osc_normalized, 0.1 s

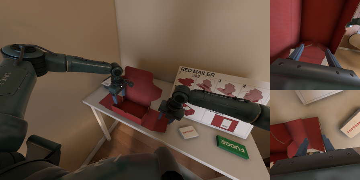R 425 -64 50, 2 11 -99, -23 -97 -12, 48. L 491 234 78, 1 0 -100, -97 24 -1, 73. Base. Camera 108 21 509, 73 21 -65, 27 -96 0

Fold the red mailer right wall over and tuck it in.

[0.009, 0.032, 0.030, 0.000, 0.000, 0.000, 0.18, 0.000, 0.000, 0.000, 0.000, 0.000, 0.000, -0.36, 0.000, 0.000, 0.000]
